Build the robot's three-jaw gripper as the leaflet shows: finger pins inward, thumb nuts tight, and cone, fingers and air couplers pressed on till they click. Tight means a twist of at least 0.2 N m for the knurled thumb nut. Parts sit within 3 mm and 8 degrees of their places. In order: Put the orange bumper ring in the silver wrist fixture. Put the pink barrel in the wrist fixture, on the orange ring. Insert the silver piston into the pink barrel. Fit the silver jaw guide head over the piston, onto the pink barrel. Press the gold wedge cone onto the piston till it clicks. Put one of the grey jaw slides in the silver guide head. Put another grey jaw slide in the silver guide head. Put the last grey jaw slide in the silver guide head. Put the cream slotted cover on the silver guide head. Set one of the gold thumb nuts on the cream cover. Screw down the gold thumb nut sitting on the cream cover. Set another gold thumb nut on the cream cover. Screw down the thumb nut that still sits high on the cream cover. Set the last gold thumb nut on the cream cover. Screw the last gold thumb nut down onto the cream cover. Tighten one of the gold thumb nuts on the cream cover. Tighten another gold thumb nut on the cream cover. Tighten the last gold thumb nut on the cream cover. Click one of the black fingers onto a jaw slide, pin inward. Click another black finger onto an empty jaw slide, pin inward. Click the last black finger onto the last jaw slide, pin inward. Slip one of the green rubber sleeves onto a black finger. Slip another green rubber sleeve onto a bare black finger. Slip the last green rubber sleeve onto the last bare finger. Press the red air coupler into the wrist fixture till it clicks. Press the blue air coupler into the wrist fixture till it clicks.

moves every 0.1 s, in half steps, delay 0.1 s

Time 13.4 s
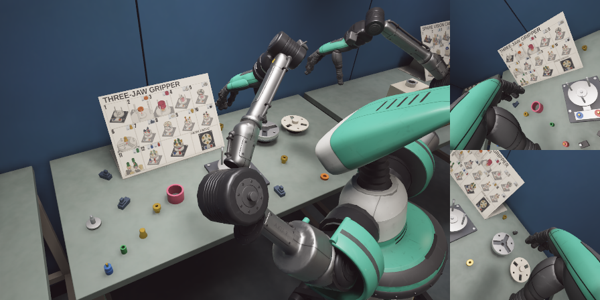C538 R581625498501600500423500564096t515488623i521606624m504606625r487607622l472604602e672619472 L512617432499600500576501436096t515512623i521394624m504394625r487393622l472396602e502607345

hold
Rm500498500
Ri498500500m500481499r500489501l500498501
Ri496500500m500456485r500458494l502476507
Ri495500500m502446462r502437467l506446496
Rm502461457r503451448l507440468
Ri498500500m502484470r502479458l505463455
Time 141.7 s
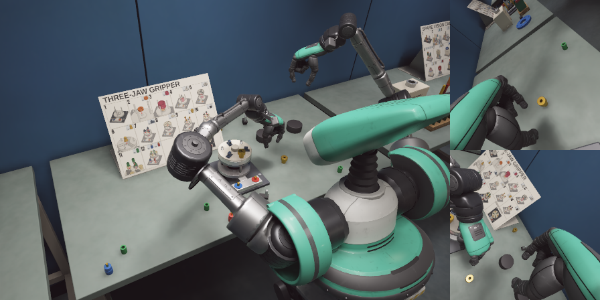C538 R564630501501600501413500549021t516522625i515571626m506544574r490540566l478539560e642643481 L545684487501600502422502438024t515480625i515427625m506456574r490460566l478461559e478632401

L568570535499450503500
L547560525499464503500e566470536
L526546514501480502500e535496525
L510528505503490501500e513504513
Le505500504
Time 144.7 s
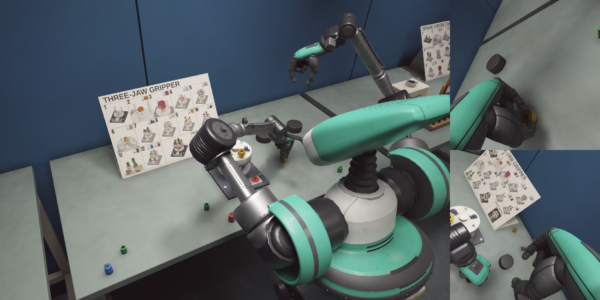C538 R564630501501600501413500549021t516522625i515571626m506544574r490540566l478539560e642643481 L558706494499600501446500416009t515469624i515435625m507456569r490460561l479461555e492630414

L500496500
L499480498500498500500m500500497r500499497l500500498
L494462499500496500500
L481438496500486500500m500500497l500499498
L462420493500474500500e490452462
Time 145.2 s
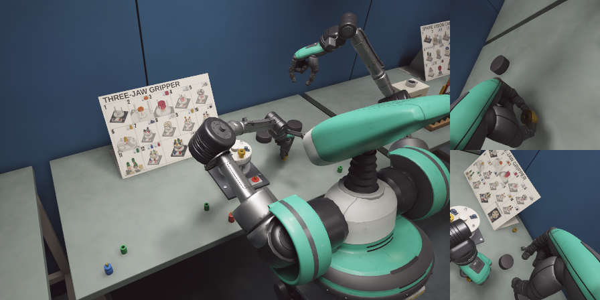C538 R564630501501600501413500549021t516522625i515571626m506544574r490540566l478539560e642643481 L557701494499600501448500414009t515469624i515435625m507456565r490459558l479460552e491629413

L443416489500462500500m500499498r500499499l500499499e491438449
L430420488500452500500
L421430484500444500500
L415436486501438502500r499499499l500499500
L412444485501436502500e491470453
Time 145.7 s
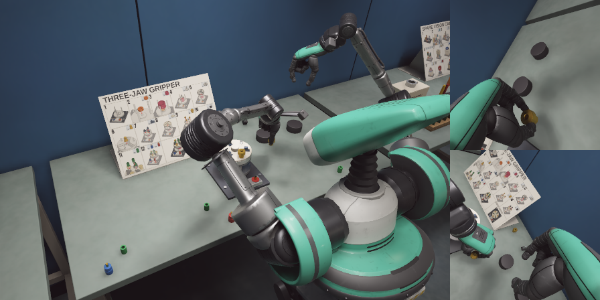C538 R564630501501600501413500549021t516522625i515571626m506544574r490540566l478539560e642643481 L540681491499600502486502401010t515469624i515435625m507455563r490458557l478459551e489615400

L411452484501436502500e483490463
L412464485500438500500e481500474
L419478488498444501500e483506485
L441496490499458503500e486512497
L465514494499474503500
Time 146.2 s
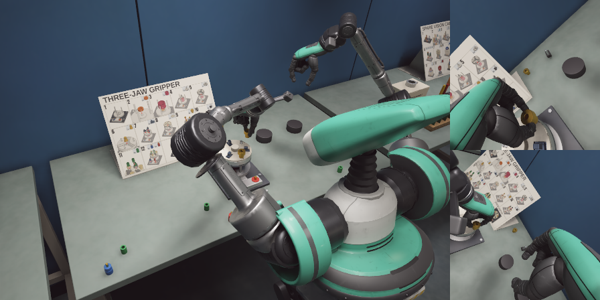C538 R564630501501600501413500549021t516522625i515571626m506544574r490540566l478539560e642643481 L519671487499600502539503408010t515469624i515435625m507455563r490458556l478458551e485612391

L484512498499488503500
L494506499
hold
hold
hold
L500504500
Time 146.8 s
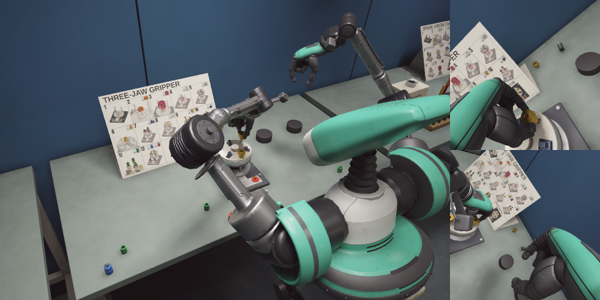C538 R564630501501600501413500549021t516522625i515571626m506544574r490540566l478539560e642643481 L515673486497600502546503412010t515469624i515435625m507455563r490458556l478458551e483613391

L500508500
L500508500497500499500
L498506501
L498504501500500500500
L497504499
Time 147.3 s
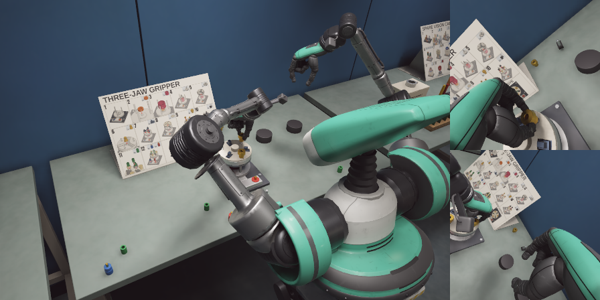C538 R564630501501600501413500549021t516522625i515571626m506544574r490540566l478539560e642643481 L515675487497600501546502411010t515469624i515435625m507455563r490458556l478458551e483614392

L499506498
L502506499
L502504499
hold
hold
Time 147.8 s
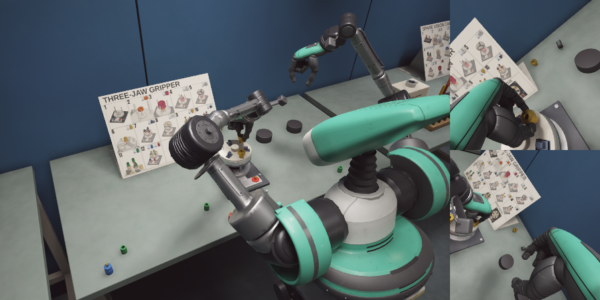C538 R564630501501600501413500549021t516522625i515571626m506544574r490540566l478539560e642643481 L515677487497600501546502411010t515469624i515435625m507455563r490458556l478458551e483614392

hold
L500502500
L500506500
L500504500500504500500
L499502498500514500500
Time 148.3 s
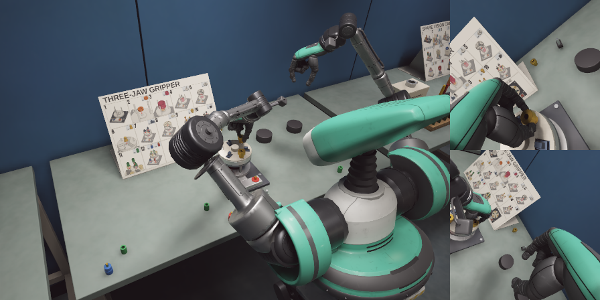C538 R564630501501600501413500549021t516522625i515571626m506544574r490540566l478539560e642643481 L515677487497600501546502411010t515469624i515435625m507455563r490458556l478458551e483615392

L500502500500534500500
L500502500500552500500e464528478
L499502498500564500500
L497502499500568500500e463538479
L498502501500568500500
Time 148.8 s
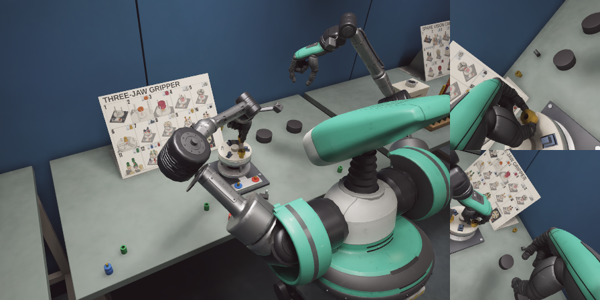C538 R564630501501600501413500549021t516522625i515571626m506544574r490540566l478539560e642643481 L515678487497600502508502400009t515469624i515435625m507455563r490458556l478458551e476620388

L500500500500568500500
L498502501499568498500
L498502501499568498500
L498502501501566497500e491542520
L500502500502566499500
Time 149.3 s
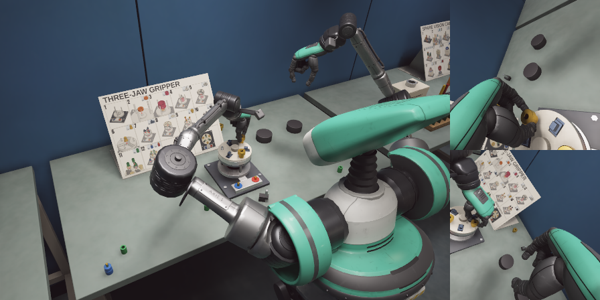C538 R564630501501600501413500549021t516522625i515571626m506544574r490540566l478539560e642643481 L515678487498600502450501413009t516469624i515435625m507455563r490458556l478458551e470632388

L500500500500568500500
L498502501499566498500
L498502501499550498500
L500502500500532500500t499489497i502512497r500499500
L500502500500516500500t500496499i501504499
